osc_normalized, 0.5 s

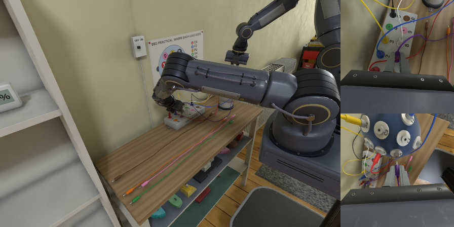R 470 -168 252, 19 2 -98, -90 -39 -18, 10. L 629 97 86, 12 -66 -74, -99 -17 0, 11. Base. Camera -1 703 577, 66 -56 -50, -68 -73 -9

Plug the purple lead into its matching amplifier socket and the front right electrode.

[0.001, 0.000, -0.007, 0.000, 0.000, 0.000, 1.00, -0.002, 0.002, -0.005, 0.000, 0.000, 0.000, 1.00, 0.000, 0.000, 0.000]
